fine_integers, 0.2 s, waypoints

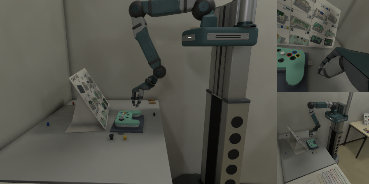R 400 -84 843, 18 22 -96, 78 -63 1, 0, tips 15 37 124, 16 59 125, 7 44 64. Base. Camera 450 1022 1178, -6 -97 -23, -100 6 -1
39960,-8421,84274,-27060,-12892,-3969,0,1518,3716,12428,1574,5894,12495,654,4384,6392,0,0,0

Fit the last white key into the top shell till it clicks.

42139,-5548,85274,-26124,-14904,-3269,0,1601,4636,12122,1697,4987,12203,652,4484,6247,-34,0,-7
